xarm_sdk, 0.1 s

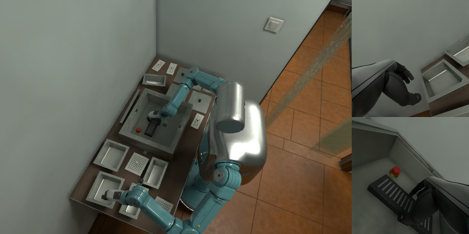R 461 -220 48, 0 1 -100, 97 -25 0, 37, tips 16 11 124, 15 80 125, 6 45 63. L 576 337 208, 20 0 -98, -98 0 -20, 41, tips 15 -19 124, 21 -75 126, 4 -75 125. Base. Camera 322 548 1426, -1 -52 -86, -99 -11 7
right.set_servo_cartesian([461.4, -219.8, 47.7, -180.0, -0.6, 75.6])
right.set_gripper_position(323)
right.move_thumb(15.5, 11.0, 124.4)
right.move_index(15.1, 80.5, 125.3)
right.move_middle(6.2, 44.5, 63.2)
left.set_servo_cartesian([575.7, 337.2, 207.7, -168.2, 0.1, -89.9])
left.set_gripper_position(364)
left.move_thumb(15.2, -18.6, 124.3)
left.move_index(21.3, -74.8, 125.5)
left.move_middle(3.9, -74.8, 125.3)
base.move(0.0, 0.0, 0.0)

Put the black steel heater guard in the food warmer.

right.set_servo_cartesian([461.4, -219.8, 57.7, -179.9, -0.6, 75.6])
right.set_gripper_position(350)
right.move_thumb(14.7, 9.5, 124.4)
right.move_index(16.1, 83.5, 125.3)
right.move_middle(6.2, 44.5, 63.1)
left.set_servo_cartesian([575.8, 337.2, 207.6, -168.2, 0.1, -89.9])
left.set_gripper_position(363)
left.move_thumb(15.3, -18.6, 124.3)
left.move_index(21.2, -74.2, 125.5)
left.move_middle(3.9, -74.8, 125.2)
